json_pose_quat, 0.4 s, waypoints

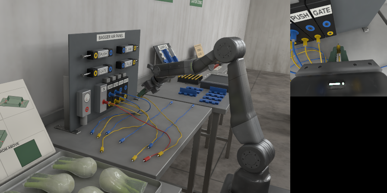R 689 -218 99, 70 -12 -71, -18 -98 0, 12. Base. Camera 52 1123 538, 40 -87 -29, -90 -43 6
{"arm": {"position": [0.689, -0.218, 0.099], "rotation": [0.033, 0.920, -0.082, 0.382], "gripper": 0.012}, "base": [0.000, 0.000, 0.000]}

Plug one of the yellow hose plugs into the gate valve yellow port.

{"arm": {"position": [0.732, -0.202, 0.087], "rotation": [-0.001, 0.924, 0.000, 0.382], "gripper": 0.000}}
